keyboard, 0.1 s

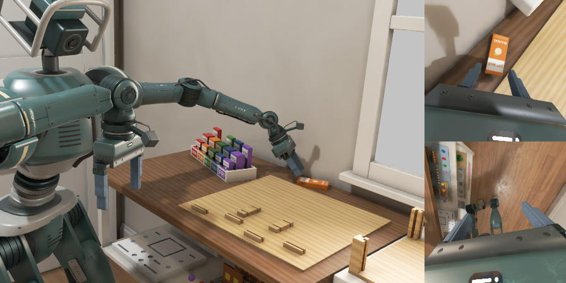R -171 404 943, 0 100 0, -39 0 -92, 110. L 335 596 1659, 57 80 -19, -32 0 -95, 59. Base. Camera 647, 1 29 96, 100 -4 0

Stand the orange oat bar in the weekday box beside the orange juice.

L> d7 f6 s2
